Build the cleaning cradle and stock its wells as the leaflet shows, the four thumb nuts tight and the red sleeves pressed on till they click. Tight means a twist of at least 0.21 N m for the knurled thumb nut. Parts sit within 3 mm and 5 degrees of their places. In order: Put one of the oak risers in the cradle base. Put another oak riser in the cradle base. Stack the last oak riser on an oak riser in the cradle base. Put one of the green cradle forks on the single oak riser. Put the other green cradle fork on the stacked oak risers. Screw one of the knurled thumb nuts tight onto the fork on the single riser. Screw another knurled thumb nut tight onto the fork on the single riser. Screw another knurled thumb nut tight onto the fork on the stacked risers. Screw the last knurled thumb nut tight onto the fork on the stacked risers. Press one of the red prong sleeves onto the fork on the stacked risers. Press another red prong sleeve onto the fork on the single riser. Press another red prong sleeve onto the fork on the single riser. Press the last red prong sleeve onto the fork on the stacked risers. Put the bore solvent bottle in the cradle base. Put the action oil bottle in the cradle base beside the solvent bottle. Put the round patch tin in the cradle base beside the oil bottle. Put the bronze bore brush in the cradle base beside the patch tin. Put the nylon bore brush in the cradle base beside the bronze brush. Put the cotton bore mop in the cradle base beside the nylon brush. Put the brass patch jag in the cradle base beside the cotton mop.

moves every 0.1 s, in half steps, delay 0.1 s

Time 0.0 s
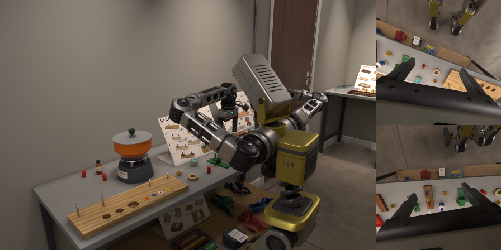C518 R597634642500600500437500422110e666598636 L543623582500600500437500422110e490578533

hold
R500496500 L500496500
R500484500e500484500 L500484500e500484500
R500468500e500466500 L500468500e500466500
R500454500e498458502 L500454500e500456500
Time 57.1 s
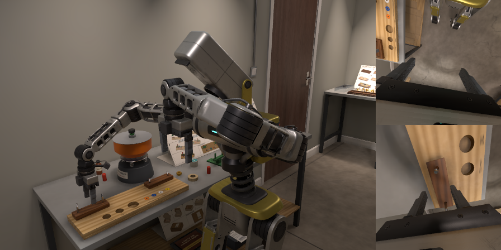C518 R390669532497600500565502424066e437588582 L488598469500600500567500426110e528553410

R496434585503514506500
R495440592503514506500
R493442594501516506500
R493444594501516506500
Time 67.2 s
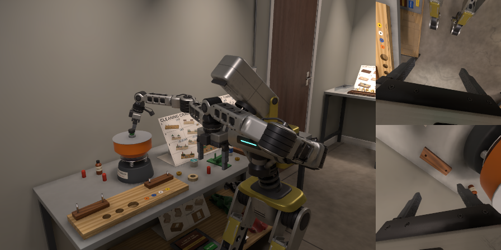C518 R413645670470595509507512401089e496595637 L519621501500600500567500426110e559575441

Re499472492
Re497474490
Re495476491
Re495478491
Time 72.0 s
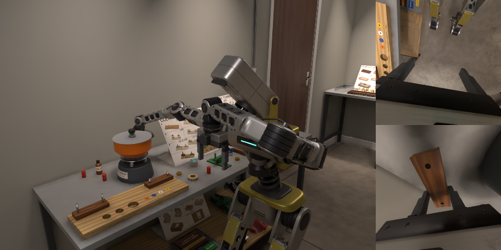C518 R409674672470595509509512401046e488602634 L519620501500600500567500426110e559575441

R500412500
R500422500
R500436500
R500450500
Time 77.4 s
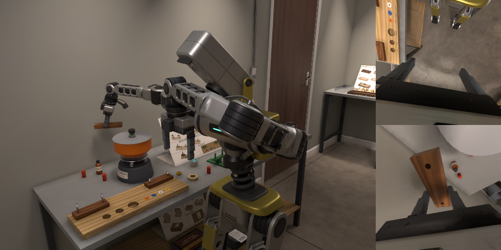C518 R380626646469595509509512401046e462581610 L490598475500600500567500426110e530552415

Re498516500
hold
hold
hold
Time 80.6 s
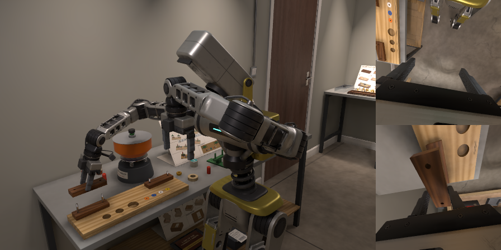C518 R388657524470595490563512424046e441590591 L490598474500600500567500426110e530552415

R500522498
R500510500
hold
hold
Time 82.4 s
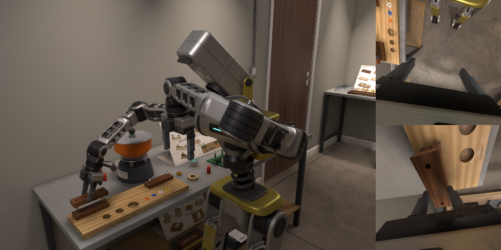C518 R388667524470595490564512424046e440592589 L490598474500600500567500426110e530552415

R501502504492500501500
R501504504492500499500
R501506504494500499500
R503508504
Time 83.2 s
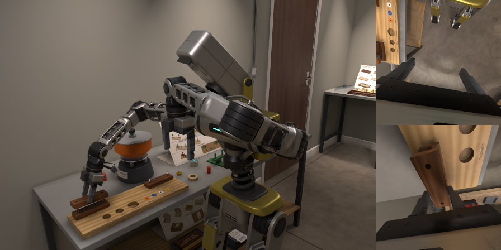C518 R388670524471594485564507424046e441592590 L490598474500600500567500426110e530552415

R502508500508500501500
hold
R500502502504500499500
hold
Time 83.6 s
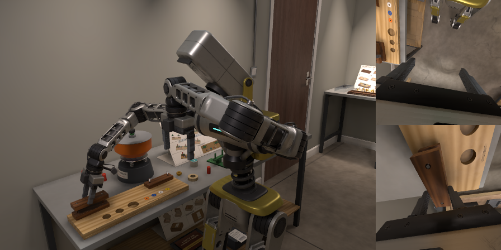C518 R388671524470595488564511424046e440593588 L490598474500600500567500426110e530552415

R500500502
R500502502
R502516502
R502528500502500500500
R502528500
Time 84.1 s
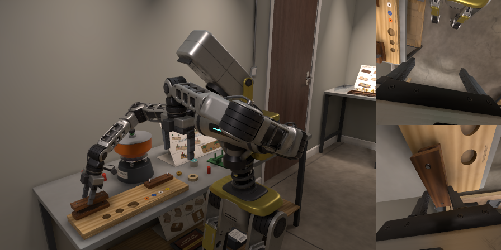C518 R388672524470595488564511424046e439594588 L490598474500600500567500426110e530552415

R502518500
R502508502
hold
hold
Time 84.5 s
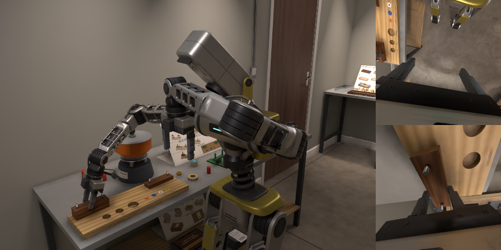C518 R388676524470595489564512424046e439595587 L490598475500600500567500426110e530552415

R502502500502500500513
hold
R500500500500500500500
hold
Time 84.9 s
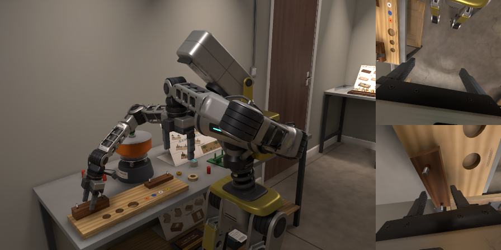C518 R388677524470595490564512424059e438595586 L490598475500600500567500426110e530552415

R500488500
R500470500
R500454500
R500448500
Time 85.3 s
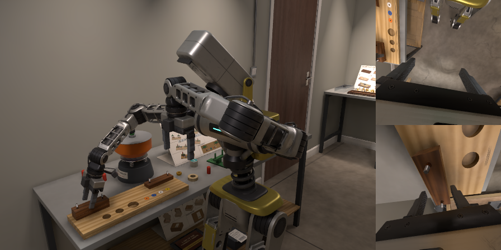C518 R388674524470595490564512424059e439594587 L490598474500600500567500426110e530552415

R500456500500500500485
R500468498
R498482500
R500492500
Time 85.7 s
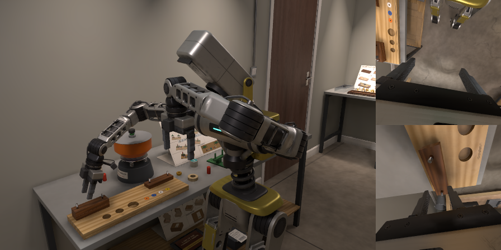C518 R388664524470595490564512424044e440592590 L490598474500600500567500426110e530552415

R500498500
hold
hold
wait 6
B498500500
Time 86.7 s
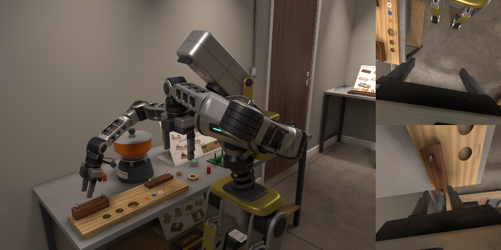C518 R388663524470595490564512424044e440592590 L490598475500600500567500426110e530552415

B495500500
R502500502 B491500500
B486500500
B481500500
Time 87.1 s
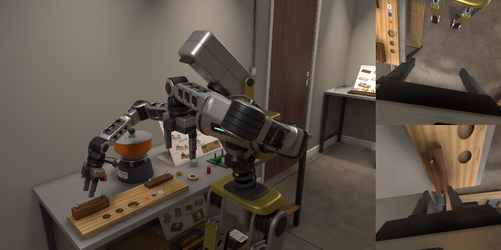C518 R390664526470595490564512424044e442592591 L492598476500600500567500426110e531552416

B476500500
B471500500
B467500500
B463500500
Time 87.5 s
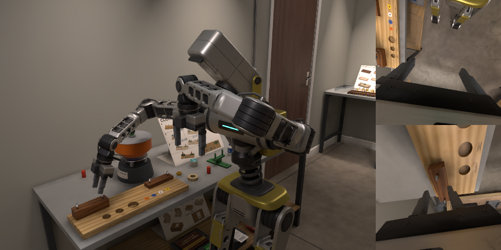C518 R399664533470595490564512424044e449592598 L500598484500600500567500426110e539552423

B459500500
B455500500
B451500499
B448500499
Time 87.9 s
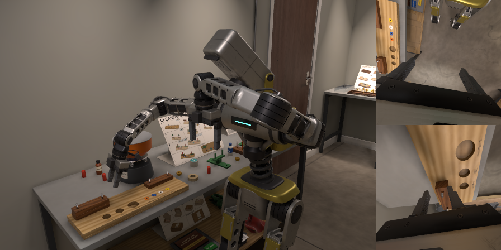C518 R413664546470595490564512424044e463592610 L514598496500600500567500426110e552552435

B444500500
B441500500
B438500500
B436500500
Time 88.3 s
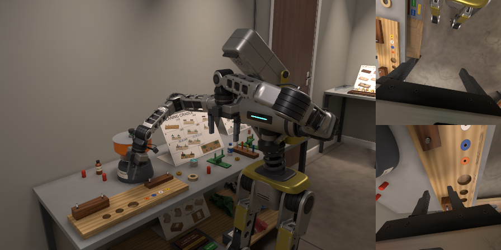C518 R431663563470595490564512424044e481592626 L533598513500600500567500426110e570552451

B434500500
B432500500
B429500500
B428500499
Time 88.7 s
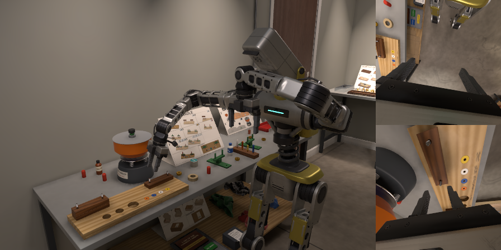C518 R453664583470595490564512424044e502592645 L554598533500600500567500426110e592552471

B427500499
B426500500
B426500500
B426500500
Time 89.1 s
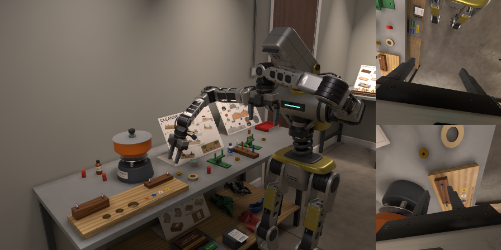C518 R478664604470595490564512424044e527592667 L579598554500600500567500425110e615552492

B426500500
B426500500
B427500499
B428500499
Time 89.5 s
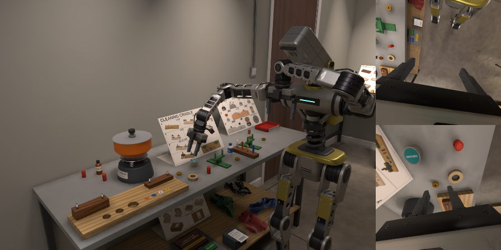C518 R505663629470595490564512424044e557592694 L606598579500600500567500425110e646552519

B430500500
B432500500
B433500500
B435500500
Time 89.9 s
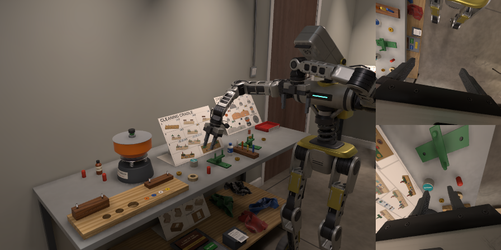C518 R525663647470595490564512424044e574592710 L626598597500600500567500425110e663552535

B438500500
B442500500
B445500500
B448500500
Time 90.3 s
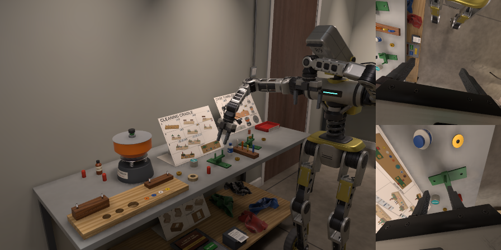C518 R547663666470595490564512424044e599592732 L648598616500600500567500425110e688552557

B451500499
B455500499
B459500500
B463500500
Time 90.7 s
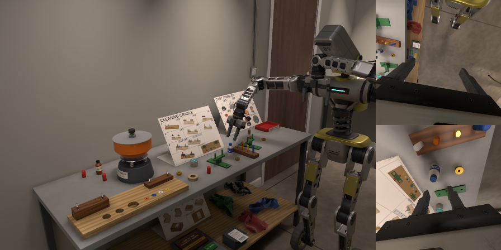C518 R561663679470595490564512424044e611592742 L662598629500600500566500425110e699552567

B467500500
B472500500
B477500500
B481500500
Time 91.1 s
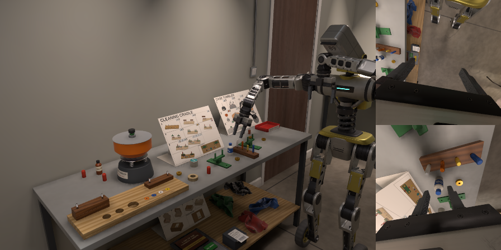C518 R572663689470595490564512424044e624592754 L673598638500600500566500425110e712552579

B486500500
B491500500
B496500500
hold
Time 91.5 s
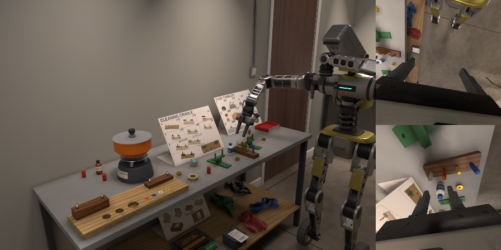C518 R575663691470595490564512424044e627592757 L676598641500600500566500425110e715552581

hold
hold
hold
R514500516503496495500
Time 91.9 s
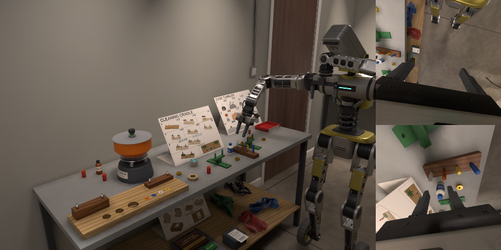C518 R575663691470595490564512424044e627592757 L676598641500600500566500425110e715552581

R531502534507492489500
R548502556509490481500
R560502568511486474500
R563502572511484474500
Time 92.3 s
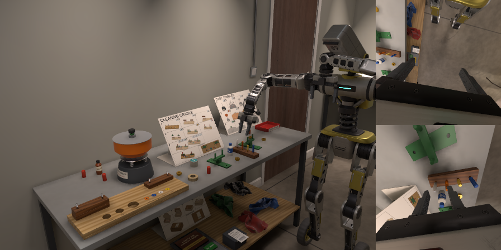C518 R583664700481598493569509429044e630590761 L676598641500600500566500425110e715552581

R560504566511484476500
R550510554507488481500
R536518541506492485500
R520522526503496490500
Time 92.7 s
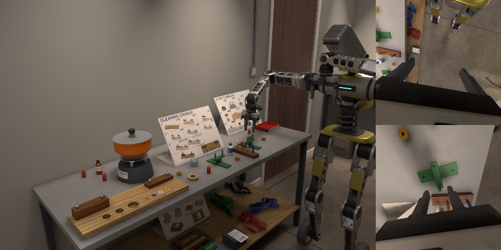C518 R595665714497600499577502437044e637586768 L676598641500600500566500425110e716552581

R508520511501498496500
R503512504
R502504500
hold
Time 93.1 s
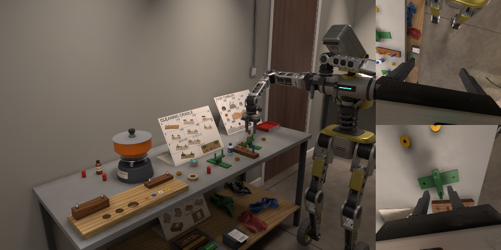C518 R596669716500600500578500438044e638586769 L676598641500600500566500425110e716552581

hold
hold
hold
R498500498
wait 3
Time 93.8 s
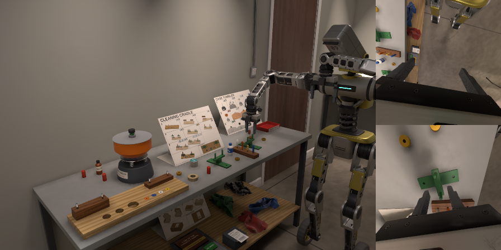C518 R596669716500600500578500438044e637586768 L676598641500600500566500425110e716552581

R500518500500500498500
R498538500
R498554500500498500500
R500558500
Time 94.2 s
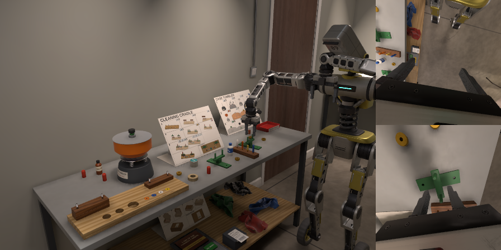C518 R596674716500600500578499438044e636587767 L676598641500600500566500425110e716552581

R500550500
R500538500500500500500
R500526502
R500518500
